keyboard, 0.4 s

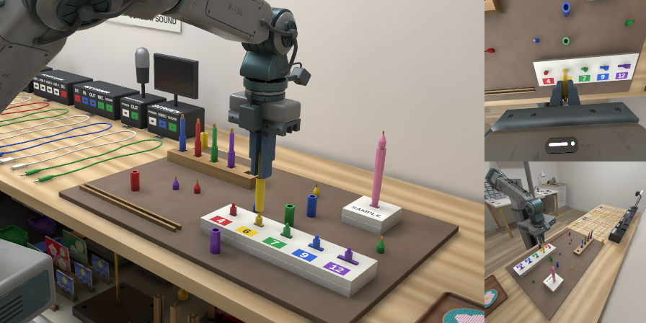R 42 338 884, 0 100 0, 77 0 -64, 9. Camera 1281, 1 35 94, 100 -3 0

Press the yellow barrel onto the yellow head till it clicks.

> f8 w1 x9
